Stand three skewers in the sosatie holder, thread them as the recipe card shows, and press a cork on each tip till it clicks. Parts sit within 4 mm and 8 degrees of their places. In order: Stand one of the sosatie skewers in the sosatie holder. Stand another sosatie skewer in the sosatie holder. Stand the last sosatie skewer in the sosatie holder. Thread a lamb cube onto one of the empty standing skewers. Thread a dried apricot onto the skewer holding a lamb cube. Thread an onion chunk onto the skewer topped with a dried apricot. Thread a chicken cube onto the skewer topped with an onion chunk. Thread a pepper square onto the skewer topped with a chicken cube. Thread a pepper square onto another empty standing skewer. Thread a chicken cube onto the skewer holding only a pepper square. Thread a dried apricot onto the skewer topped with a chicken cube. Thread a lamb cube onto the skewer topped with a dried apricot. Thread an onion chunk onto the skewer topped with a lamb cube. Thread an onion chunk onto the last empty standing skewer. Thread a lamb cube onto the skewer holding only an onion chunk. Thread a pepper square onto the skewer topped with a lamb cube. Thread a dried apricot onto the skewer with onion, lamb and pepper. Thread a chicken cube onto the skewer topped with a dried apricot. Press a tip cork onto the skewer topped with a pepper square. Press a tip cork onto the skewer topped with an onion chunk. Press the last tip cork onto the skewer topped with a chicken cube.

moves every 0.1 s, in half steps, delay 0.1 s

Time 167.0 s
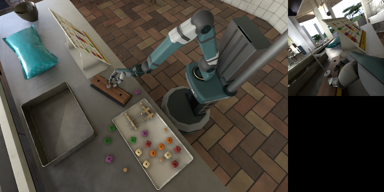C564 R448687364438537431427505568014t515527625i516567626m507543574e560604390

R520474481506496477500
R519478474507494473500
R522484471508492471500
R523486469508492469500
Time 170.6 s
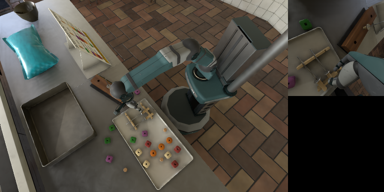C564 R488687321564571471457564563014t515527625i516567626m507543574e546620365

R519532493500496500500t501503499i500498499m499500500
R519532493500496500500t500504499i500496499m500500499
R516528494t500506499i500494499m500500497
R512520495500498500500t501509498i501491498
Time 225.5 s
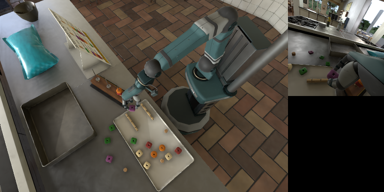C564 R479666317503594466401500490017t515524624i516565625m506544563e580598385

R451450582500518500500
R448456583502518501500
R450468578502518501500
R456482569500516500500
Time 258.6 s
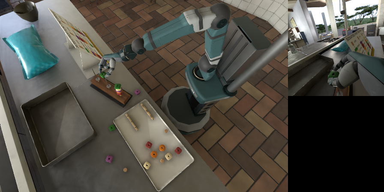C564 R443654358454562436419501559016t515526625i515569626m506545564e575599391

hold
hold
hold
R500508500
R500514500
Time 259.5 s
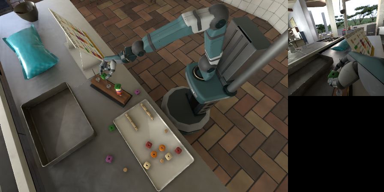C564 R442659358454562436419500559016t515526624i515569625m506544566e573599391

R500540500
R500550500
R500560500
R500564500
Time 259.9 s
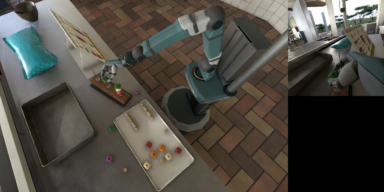C564 R442670358454562436419501559016t515526624i515569625m506544566e569601390

R500560500
R499556502
R499544502
R500530500
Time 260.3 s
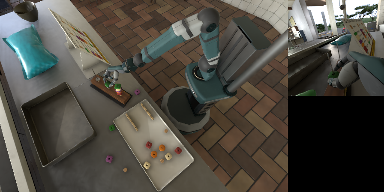C564 R442681358454562436419500559016t515526624i515569625m506544566e564603389

R502516501
hold
hold
Rt500506499i501494499
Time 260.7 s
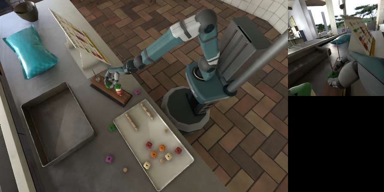C564 R443683359454562436419500559016t515526624i515569625m506544566e563603389

Rt500504499i501496499
Rt500501500i500499500
Rt500499500i500501500
Rt500497500i500503500
Rt500495500i500505500
Rt500493500i500507500m500500504
Rt500495500i500504500m500500506
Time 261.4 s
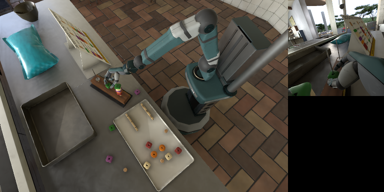C564 R443683359454562436419501559022t515522624i515573625m506544566e563603389

Rm500500506
Rm500500504
Rm500500503
R500496500
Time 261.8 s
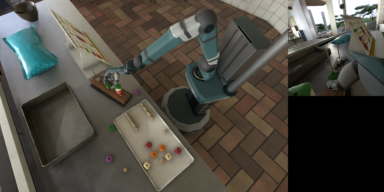C564 R443683359454562436419500559027t515518624i515576625m506544573e563603389

R503486505
R506472510500502500500
R509456513
R509442511
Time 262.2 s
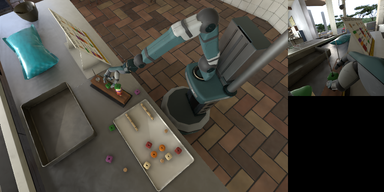C564 R443679360453562437420501560027t515518624i515576625m506544574e567602390

R506422508
R503404503
R506396491500498500500
R513400477502494499500
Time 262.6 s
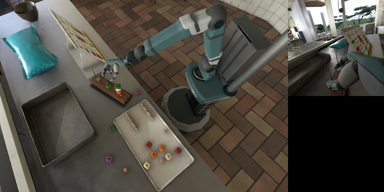C564 R445662361453562437420500560027t515518624i515576625m506544574e576599392

R527428447507486498500
R538462421509478496500
R547494405512476495500
R548512401510474494500
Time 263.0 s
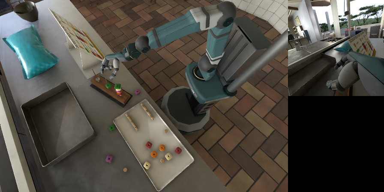C564 R450649351460565436415499553027t515518624i515576625m506544574e580597391

R550526402509474496500
R550534402511474497500
R548538401511472497500
R548538401511472497500
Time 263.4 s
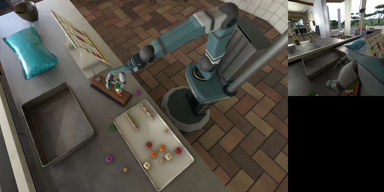C564 R462655329476572435406498533027t515518624i515576625m506544574e581598388

R550538402511474499500
R550538402509474498500
R550538402511474499500
R550538402511472499500
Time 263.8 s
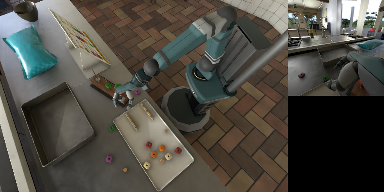C564 R471662312487577437401497517027t515518624i515576625m506544574e579598385

R550536402511474499500
R550536402511474499500
R550538402511474499500
R552538402510474501500
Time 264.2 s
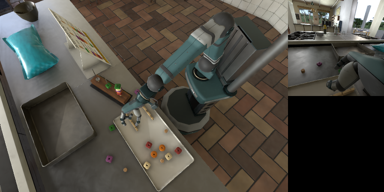C564 R481670292500582443400498497027t515518624i515576625m506544574e575600378

R551536404510474501500
R551536404508474500500
R549538404508476500500
R549538405508476500500
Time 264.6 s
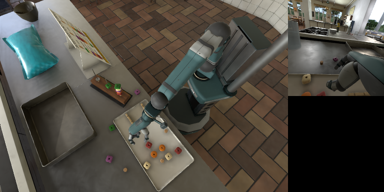C564 R493679270511587451403499476027t515518624i515576625m506544574e570606365

R544532417508478502500
R537526431506482502500
R528518452504488501500
R519510470502492501500
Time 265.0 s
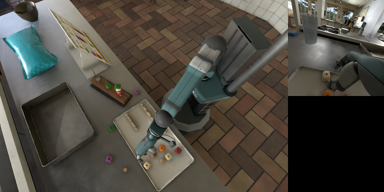C564 R501686254517589459408500462027t515518624i515576625m506544574e568611356

R511504484
R504502493
R501500496500500500500
hold
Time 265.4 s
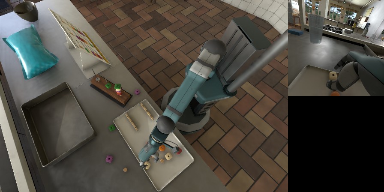C564 R503687251518590460409500460027t515518624i515576625m506544574e568612355

hold
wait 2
R492510498
R487520494
R483528493500502500500
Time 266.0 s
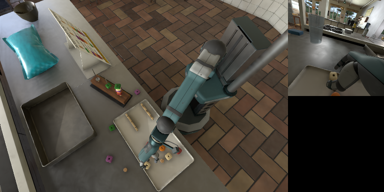C564 R503688251518590460409500460027t515518624i515576625m506544574e567613354

R485532494
R490528497
R496522499
R499512502
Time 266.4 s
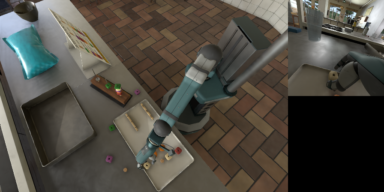C564 R500694250517590460408500460027t515518624i515576625m506544574e565616351

hold
hold
hold
Rt500505500i500496500
hold
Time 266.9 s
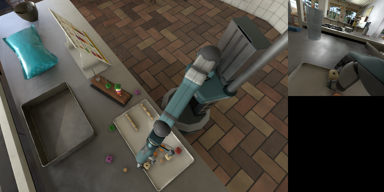C564 R500696250517590460408500460026t515519624i515575625m506544574e564616351

Rt500505500i500496500
Rt500504500i500496500
Rt500504500i500496500
Rt500504500i500496500
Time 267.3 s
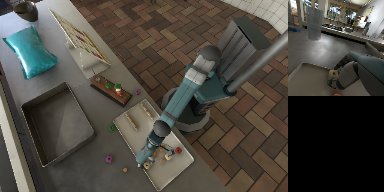C564 R500695250517590460408500460018t515524625i515570625m506544574e564616351

Rt500505500i500496500
Rt500501500i500499500
Rt500505499i500495499m500500499
Rt500508498i501491498m500500497
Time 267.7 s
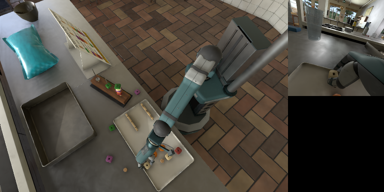C564 R500695250517590460408500460016t516526625i515569626m506544574e564616351

Rt500510497i501490497
Rt500511497i501489497m500500497
Rm500500497
Ri501490498m500500497
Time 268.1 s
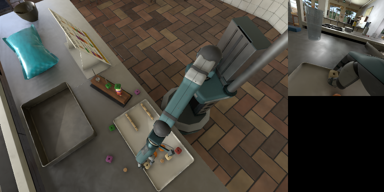C564 R500695250517590460408500460014t515527624i515567625m507544570e564616351

R500492500m500500497
R498478501
R495462511500502500500m500500497
R487454523500504500500
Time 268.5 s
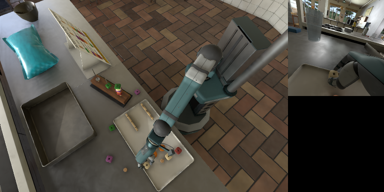C564 R499693250517590460408500461014t515527624i515568625m507544567e565615352

R478450544500508500500
R468454566500512500500m500500497
R459456580500514500500
R454458585500514500500
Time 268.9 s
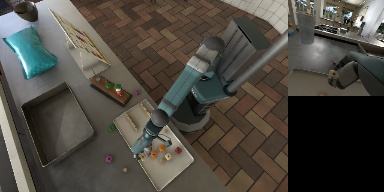C564 R494683261514590458406500467014t515527624i515568625m507544564e567611358

R453458589502516501500m500501499
R452458591502516499500
R452456591500518500500
R452456591500518500500
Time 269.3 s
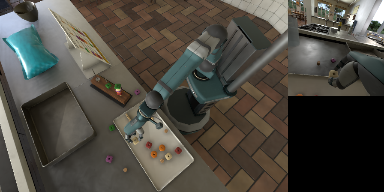C564 R483673281509590457402500480014t515527624i515568625m507545563e569604370

R450456592502518501500
R450458592502518501500
R450460590502518501500
R452462593502518501500
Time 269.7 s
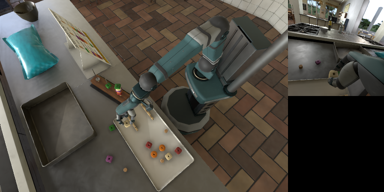C564 R474665297504590456400500491014t515527624i515568625m507545563e571602376

R451464595500518500500
R451466595500520500500
R451470595500520500500
R449474596502520501500
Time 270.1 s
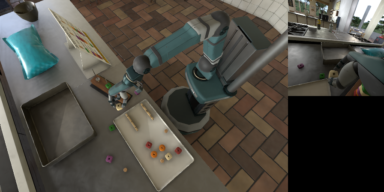C564 R463656319497590456400500507014t515527624i515568625m507545563e572600383

R448478598502520501500
R448480600502520501500
R448484600500520500500
R448488598500520500500
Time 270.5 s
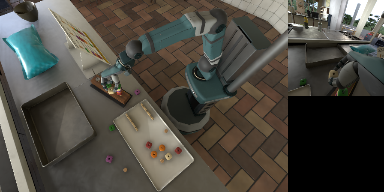C564 R452652339491590457402500521014t515527624i515568625m507545563e570601386

R454494591500518500500
R459496580502514501500
R469498562502510501500
R478500542500508500500
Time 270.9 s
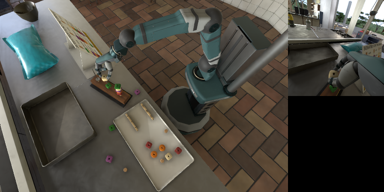C564 R444651354486590458405500531014t515527624i515568625m507545563e566602389

R489500526
R496498514
hold
R499500504500500500500
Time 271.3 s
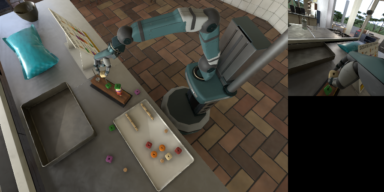C564 R442651358486590459406500533014t515527624i515568625m507545563e565602389

hold
hold
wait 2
R498506499
R498514499
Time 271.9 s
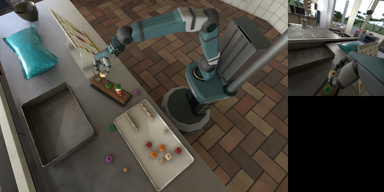C564 R442651358485590459406500533014t515527624i515568625m507545563e565602389

R498518499
R498520499
R500524500
R500528500
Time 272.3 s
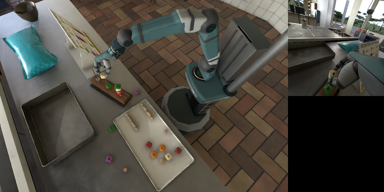C564 R442656358486590459406500533014t515527624i515568625m507545563e564603389

R500534500
R500544500
R500552500
R500558500
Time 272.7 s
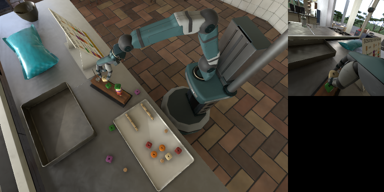C564 R441663358486590459406500533014t515527624i515568625m507545563e563603389

R500558500
R500552500
R500540500
R499528502
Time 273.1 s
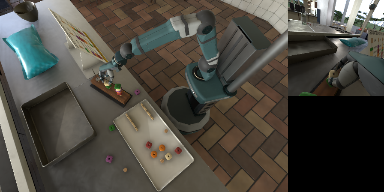C564 R441676358486590459406500533014t515527624i515568625m507545563e561604388

R501514502
Rt499510498i502489498
R500500500
hold
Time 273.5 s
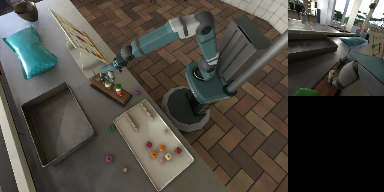C564 R442677358485590459406500533014t515527624i515567625m507545563e560604388

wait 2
Rt500506499i501495499
Rt501500500i499500500
Rt500498500i500502500
Rt500496500i500504500
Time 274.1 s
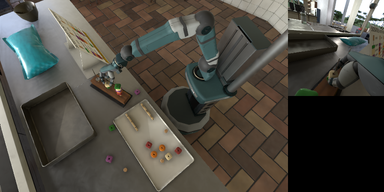C564 R442677358486590459406500533017t515525625i515569626m507545563e560604388

Rt500491500i501509500m500499503
Ri500508500m500499507
Rt500495500i499505500m500498507
Ri499501500m500499507
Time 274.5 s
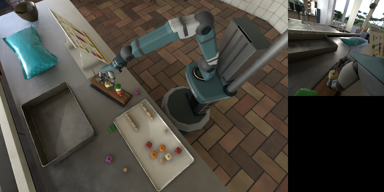C564 R442678358486590459406500533027t515518625i516576626m507543567e560605388

Rm500500505
hold
Rm500501502
hold
R501492502
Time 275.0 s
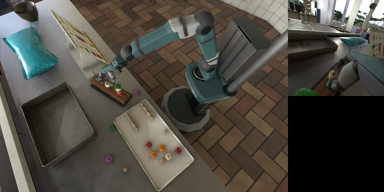C564 R442678358486590459406500533028t515517625i515577626m507543573e560605388

R503480505
R502462507500502500500
R502446507
R502428507
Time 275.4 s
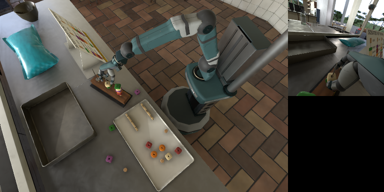C564 R442670359485590459406500534028t515517625i515577626m507544574e562603389

R501410504
R511408489498498501500
R533422463498496501500
R555450442495492503500
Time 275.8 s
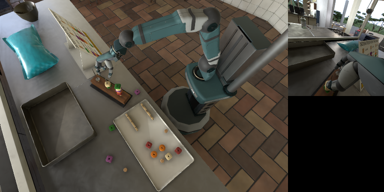C564 R444654358485589458406500534028t515517625i515577626m507544574e566602390

R568486427493490502500
R574516421493488502500
R574530419493486502500
R574536419493486502500
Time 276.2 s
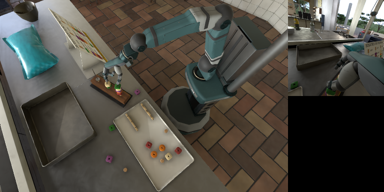C564 R458652343486587453404499526028t515517625i515577626m507544574e576599389

R572538418491486502500
R572540418491486502500
R572542418492486500500
R572542418492484500500
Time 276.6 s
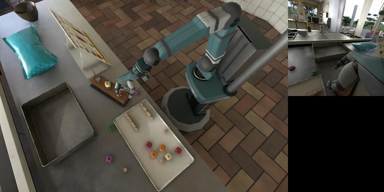C564 R473660326490584447401498516028t515517625i515577626m507544574e584597389

R572540420492484500500
R574540421492484500500
R574540419490484499500
R572542418490484499500
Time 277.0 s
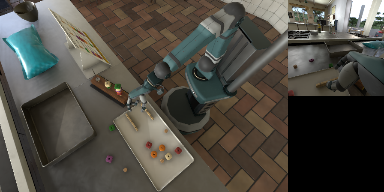C564 R488669310496581442400499505028t515517625i515577626m507544574e587597389

R572542418492484500500
R574542419492482500500
R574542419492482498500
R572540420490484497500
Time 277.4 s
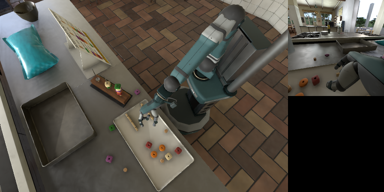C564 R503678294503577437400499493028t515517625i515577626m507544574e586597386

R572540420490484497500
R568536425492484498500
R560534433492486498500
R547526451494490498500
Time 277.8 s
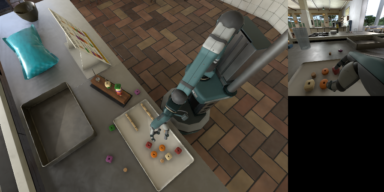C564 R519686277512573433402499481028t515517625i515577626m507544574e583599377

R532516467496494499500
R520508481498496499500
R511504489
hold
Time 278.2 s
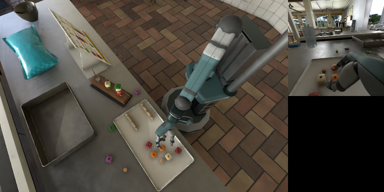C564 R523689272515572432403499478028t515517625i515577626m507544574e582600374

hold
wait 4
R492510498
R486522496500502500500
R485532496
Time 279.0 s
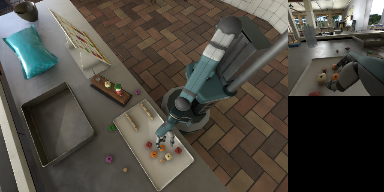C564 R523690271515572432402500478028t515517625i515577626m507544574e582600373

R484534498500502500500
R490530499
R496524501
R499512502
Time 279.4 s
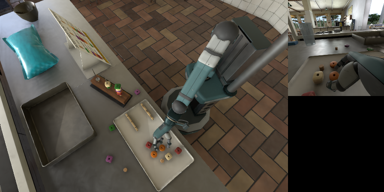C564 R520698271514572432402500479028t515517625i515577626m507544574e578603368

hold
R498500499
hold
R500500500t500506500i500494500
